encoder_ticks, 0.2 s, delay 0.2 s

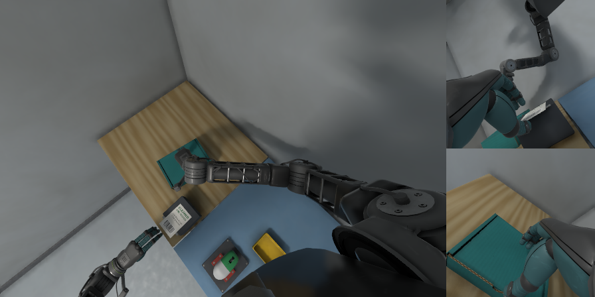R joints 20 16 -56 100 -4 -74 54, 470 -2 117, 0 0 -100, 100 10 0, 79, tips 15 0 124, 21 94 125, 4 94 125, -12 95 121. L joints 9 63 -69 82 2 69 26, 277 234 96, 17 -80 -58, -12 56 -82, 30, tips 15 -25 124, 21 -69 125, 4 -70 125, -13 -70 121. Torso joints 517. Base. Camera 207 -29 855, 31 -19 -93, -53 -85 0
2273,2234,1410,3184,2004,1205,2658,79,15,0,124,21,94,125,4,94,125,-12,95,121,2149,2769,1260,2985,2076,2830,2348,30,15,-25,124,21,-69,125,4,-70,125,-13,-70,121,517,0,0,2048

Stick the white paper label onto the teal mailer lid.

2273,2234,1410,3184,2005,1206,2658,80,15,0,124,21,94,125,4,93,125,-12,95,121,2157,2726,1256,2961,2063,2811,2349,30,15,-25,124,21,-69,125,4,-69,125,-13,-71,121,517,0,0,2048
